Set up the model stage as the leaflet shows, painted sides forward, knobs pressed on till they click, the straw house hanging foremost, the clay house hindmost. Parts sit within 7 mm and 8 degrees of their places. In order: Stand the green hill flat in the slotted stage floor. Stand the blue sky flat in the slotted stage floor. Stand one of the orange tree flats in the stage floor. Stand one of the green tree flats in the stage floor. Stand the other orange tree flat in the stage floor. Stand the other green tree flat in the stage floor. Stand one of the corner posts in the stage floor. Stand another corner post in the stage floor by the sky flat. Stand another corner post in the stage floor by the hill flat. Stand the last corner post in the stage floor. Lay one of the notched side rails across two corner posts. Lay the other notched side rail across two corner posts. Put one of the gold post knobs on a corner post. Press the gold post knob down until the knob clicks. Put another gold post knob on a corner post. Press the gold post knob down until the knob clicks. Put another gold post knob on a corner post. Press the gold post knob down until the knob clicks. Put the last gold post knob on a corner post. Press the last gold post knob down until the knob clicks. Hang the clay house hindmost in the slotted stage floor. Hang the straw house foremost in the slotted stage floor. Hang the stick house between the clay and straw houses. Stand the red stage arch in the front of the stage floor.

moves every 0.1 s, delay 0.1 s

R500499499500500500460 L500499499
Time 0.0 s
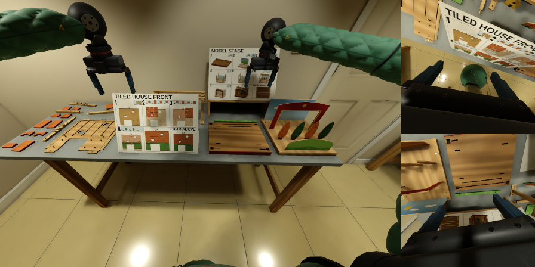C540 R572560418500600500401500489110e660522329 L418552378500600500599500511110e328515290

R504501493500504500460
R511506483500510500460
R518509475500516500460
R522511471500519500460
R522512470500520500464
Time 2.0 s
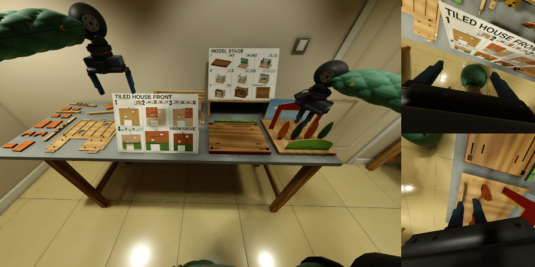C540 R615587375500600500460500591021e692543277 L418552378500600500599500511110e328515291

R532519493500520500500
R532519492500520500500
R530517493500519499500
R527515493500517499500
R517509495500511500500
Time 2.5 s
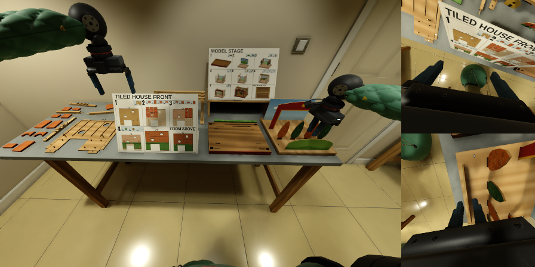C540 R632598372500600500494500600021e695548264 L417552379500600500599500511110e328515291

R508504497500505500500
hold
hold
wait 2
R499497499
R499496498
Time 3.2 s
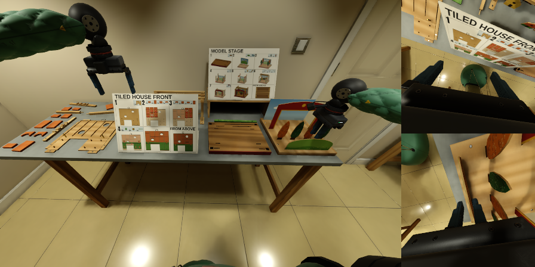C540 R635600371500600500501500600021e696549260 L417552379500600500599500511110e328515291

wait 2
R499498499
hold
R499499499
R499508499
R499519499
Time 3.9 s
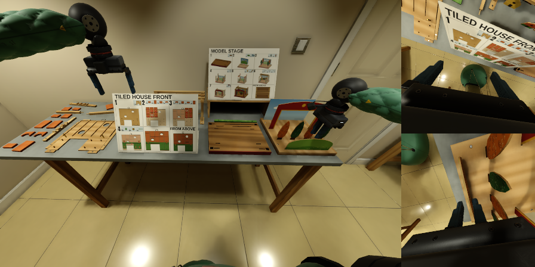C540 R635600371500600500501500600021e696549260 L417552379500600500599500511110e328515291

R499526499
R499526499
R499518499
R499508499
hold
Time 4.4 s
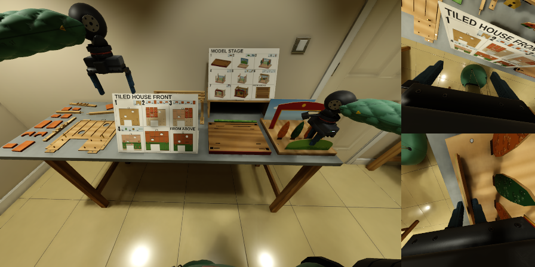C540 R635611371500600500501500600021e696550260 L417552379500600500599500511110e328515291

R499498499501500500478
hold
hold
hold
R499497499
R499489499
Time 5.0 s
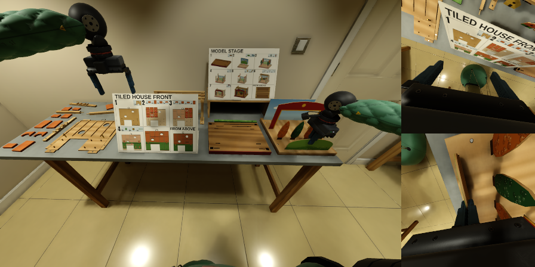C540 R635612371500600500501500600003e696550260 L417552379500600500599500511110e328515291

R499479499
R498475498
R496480497
R491485496
R485488495
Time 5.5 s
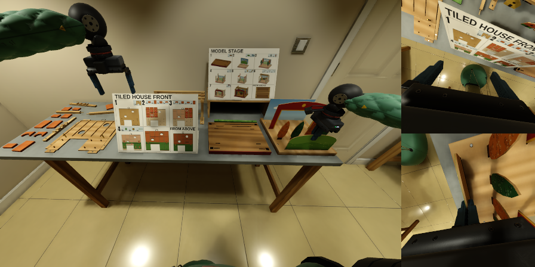C540 R634604371500600501501499600003e696549260 L417552379500600500599500511110e328515291

R472487491501500500500
R460484486502500500500
R452481483502500500500
R448479482502500500500
R445479483502500500500e494489528 Le503500505
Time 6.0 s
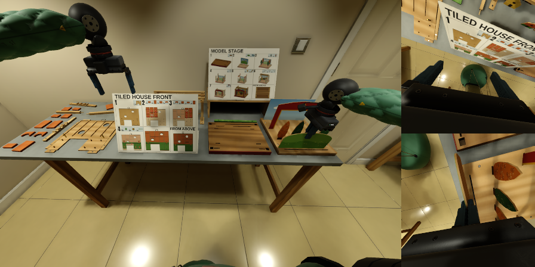C540 R619597366500600503501497600003e696548263 L417552379500600500599500511110e328515291

R445480487503500500500e492486534
R444483496503500500500e489481543
R447489505503500500500e486482549
R458496517
R465500524502500501500
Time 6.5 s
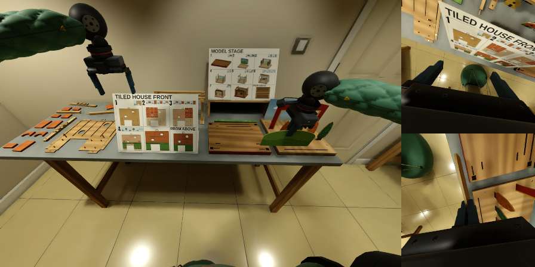C540 R593589362501600507501493600003e692542280 L418552379500600500599500511110e328515291

R471502529502500500500
R475504529502500500500
R476505531502500500500
R477506532503500500500e479492539
R477506532
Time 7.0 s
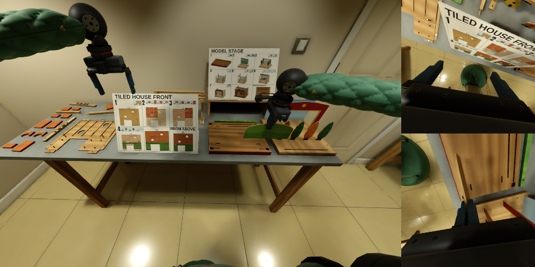C540 R578591376500600510501490600003e683537301 L418552378500600500599500511110e328515291

R477505532502500500500
R477506532502500500500
R476505533503500500500
R477505532e476497534
R477505532502500500500e474497534
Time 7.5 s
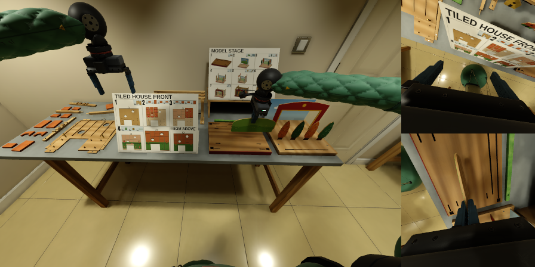C540 R566595393501599513501487599003e672534318 L418552378500600500599500511110e328515291

R477505533502500500500e474499533
R477506532503500500500e474501531
R479506529e475500528
R483505524502500500500
R488504518
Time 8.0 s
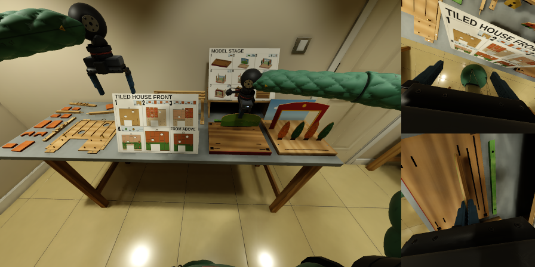C540 R554599409500599516501484599003e660533332 L418552378500600500599500511110e328515290

R492505512
R495507507
R498510504
R499508502501500500500
R500503500
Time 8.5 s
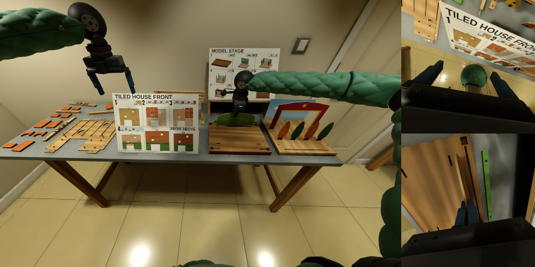C540 R550603416500599517501483599003e655534337 L418552378500600500599500511110e328515290

hold
hold
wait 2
R501499500
hold
hold
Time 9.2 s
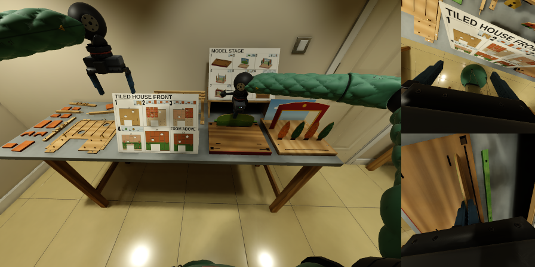C540 R550605416500598518501482598003e655535337 L418552378500600500599500511110e328515290

hold
R501500498
R501502498
R501503498
R500503498
R500501496
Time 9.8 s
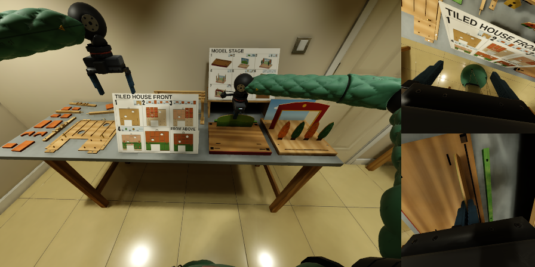C540 R550606416500598518501482598003e655535337 L418552378500600500599500511110e328515290

R500501494499500500500
R500500497495500500500
R500500501491500500500
R500500504488500500500
R500501505489500500500
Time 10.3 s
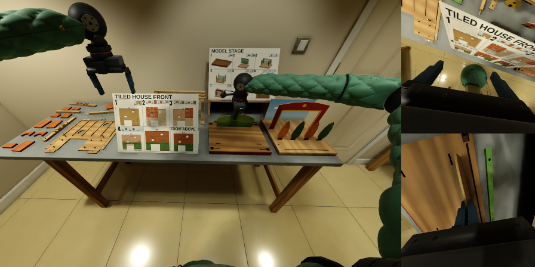C540 R550606416500599511501489599003e654536338 L418552378500600500599500511110e328515290

R500502504491500500500
R500502503494500501500
R500500501
R500499500
hold
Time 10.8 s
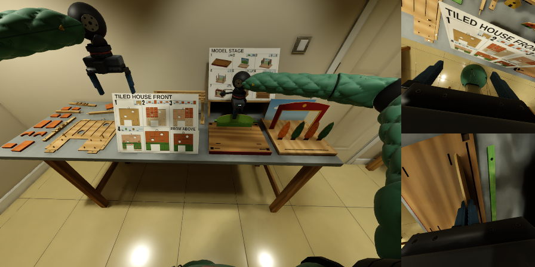C540 R550608418500600500501500600003e650537341 L418552378500600500599500511110e328515290

hold
R500502499
R501506499
R501505499
R501501499500500500514
R500499499
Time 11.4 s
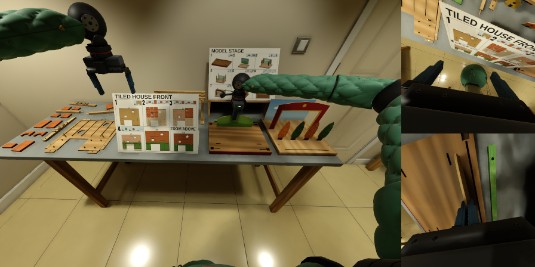C540 R550610418500600500501500600003e650538341 L418552378500600500599500511110e328515290

hold
hold
R500497499
R500487499e493494505
R501477499
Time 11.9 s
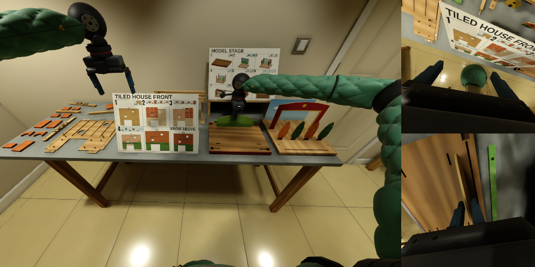C540 R550610418500600500501500600017e650538341 L418552378500600500599500511110e328515290

R502474499
R503481499
R505486501
R509488502500500500505
R518486503
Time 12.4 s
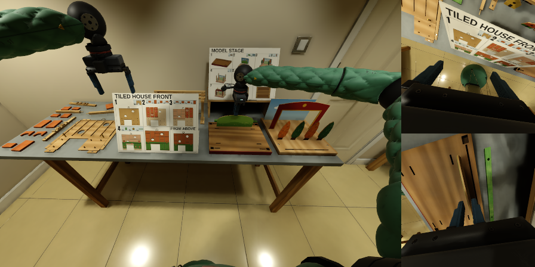C540 R551600419500600500501500600017e651533340 L418552378500600500599500511110e328515290

R527481505
R537476507
R544472508e512492487
R547470509
R548470510
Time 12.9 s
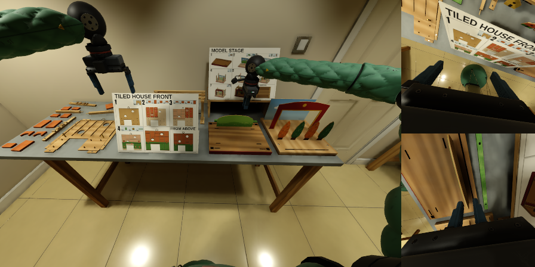C540 R566590422499600500501500600022e657531333 L418552378500600500599500511110e328515290

R549474510
R552478511
R554483512500500499500
R553489511e506500493
R554495511e506501493
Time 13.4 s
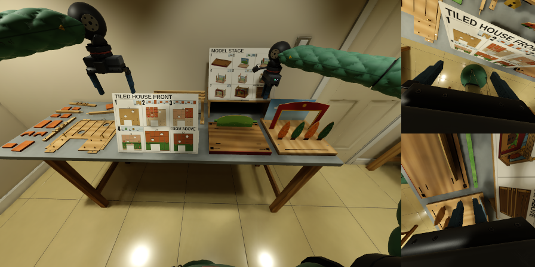C540 R592579429500600500501500600022e665530325 L418552378500600500599500511110e328515290

R554499511e505502494
R554504511
R553505511
R547504510
R540503508
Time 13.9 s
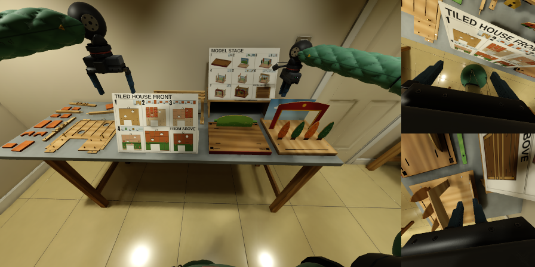C540 R619579435500600500501500600022e670531319 L418552378500600500599500511110e328515290

R523501504
hold
hold
hold
R499498499
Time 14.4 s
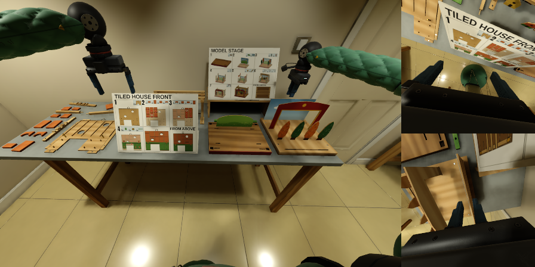C540 R630581438500600500501500600022e671532317 L417552378500600500599500511110e328515290

hold
R499498499
R498498499
hold
hold
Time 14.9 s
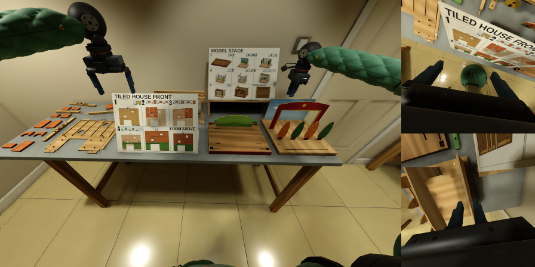C540 R630581438500600500501500600022e671532317 L418552378500600500599500511110e328515290

hold
R499509499
R499521499
R499529499e496508507
R499525499
R499515499
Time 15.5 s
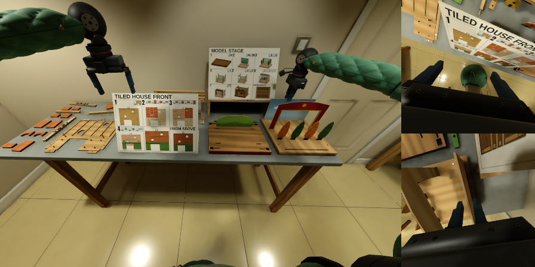C540 R630588438500600500501500600022e671535318 L418552378500600500599500511110e328515290

hold
hold
R499497498500500500478
hold
hold
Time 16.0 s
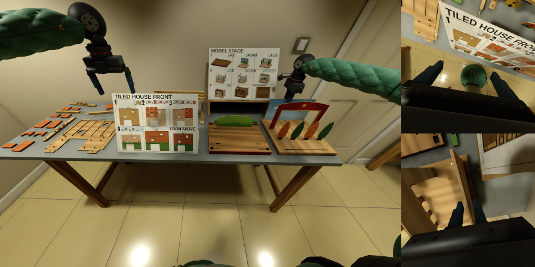C540 R630593438500600500501500600022e672536318 L418552378500600500599500511110e328515290

hold
R499496499
R499488499
R499478499
R497476498
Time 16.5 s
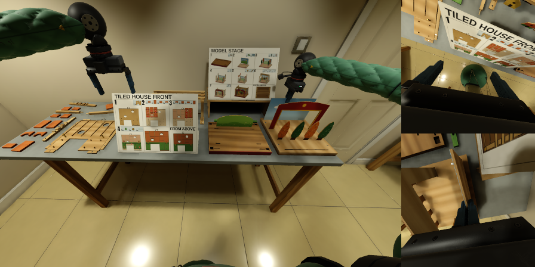C540 R630590438500600500501500600003e672535317 L418552378500600500599500511110e328515290

R494481498
R489488498499500500500
R482493498
R473496498498500500500
R465497497e486496518
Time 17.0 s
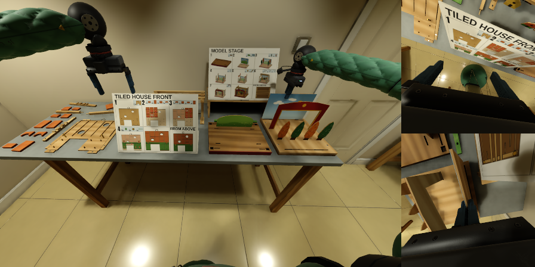C540 R624584438500600499501501600003e670533319 L418552378500600500599500511110e328515290

R461496496498500499500e484496520
R460496495498500500500e483496521
R459497496498500500500e482496521
R460497496498500500500
R460496496498500500500
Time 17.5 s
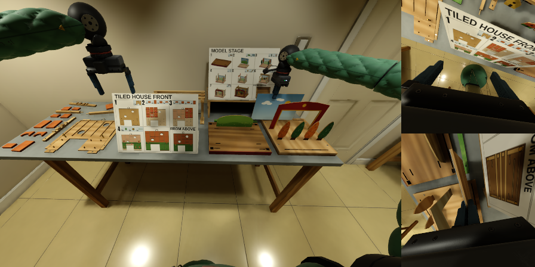C540 R605584436500600495501505600003e665531325 L418552378500600500599500511110e328515290

R461497496497500500500
R459497496
R461497496498500500500
R460496496498500500500
R460496496497500500500e476496522
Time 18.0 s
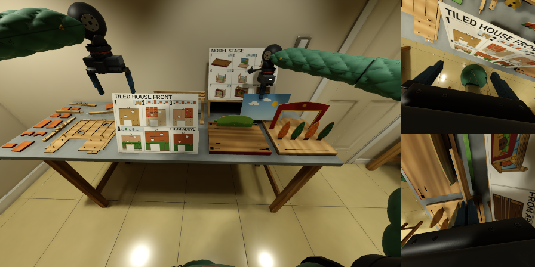C540 R585583434500600491501509600003e658530333 L418552378500600500599500511110e328515290

R460497496e475497523
R460497496498500500500e475498522
R460497496498500500500e474498522
R461496496498500500500
R461497496498500500500
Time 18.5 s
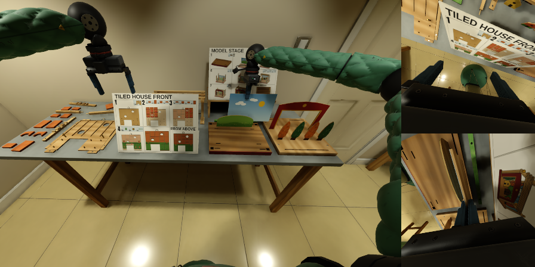C540 R565583432500599487501513599003e648527341 L418552378500600500599500511110e328515290

R461498496497500500500
R465497497
R471497497499500501500
R479500497499500501500
R487503497
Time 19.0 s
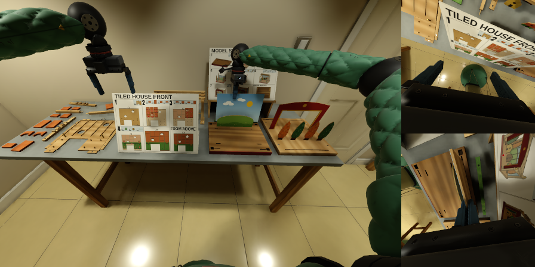C540 R547582431500599484501516599003e638527349 L418552378500600500599500511110e328515290

R492507497
R496509497
R499506498
hold
R501498499
